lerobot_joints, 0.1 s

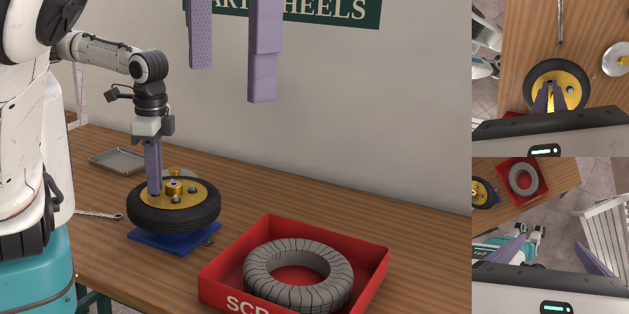R joints -2 138 47 93 148 -115 40, 280 -276 492, 0 0 -100, 0 -100 0, 128. L joints 100 62 -99 127 93 -87 -150, 360 245 118, 0 1 -100, 56 83 1, 12. Torso joints 363. Base. Camera 53 -747 620, 41 82 -39, 90 -44 1
{"right_j1.pos": -1.8, "right_j2.pos": 137.9, "right_j3.pos": 47.2, "right_j4.pos": 93.1, "right_j5.pos": 148.1, "right_j6.pos": -115.4, "right_j7.pos": 40.1, "right_grip.pos": 100, "left_j1.pos": 99.7, "left_j2.pos": 61.7, "left_j3.pos": -99.0, "left_j4.pos": 126.7, "left_j5.pos": 93.2, "left_j6.pos": -87.2, "left_j7.pos": -149.8, "left_grip.pos": 9, "t1.pos": 362.6, "forward.pos": 0.0, "left.pos": 0.0, "turn_left.pos": 0.0}

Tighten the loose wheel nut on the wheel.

{"right_j1.pos": -1.8, "right_j2.pos": 138.0, "right_j3.pos": 47.2, "right_j4.pos": 93.1, "right_j5.pos": 148.1, "right_j6.pos": -115.4, "right_j7.pos": 40.1, "right_grip.pos": 100, "left_j1.pos": 99.7, "left_j2.pos": 61.7, "left_j3.pos": -99.0, "left_j4.pos": 126.6, "left_j5.pos": 93.3, "left_j6.pos": -87.2, "left_j7.pos": -149.6, "left_grip.pos": 21, "t1.pos": 362.6, "forward.pos": 0.1, "left.pos": 0.0, "turn_left.pos": 0.0}
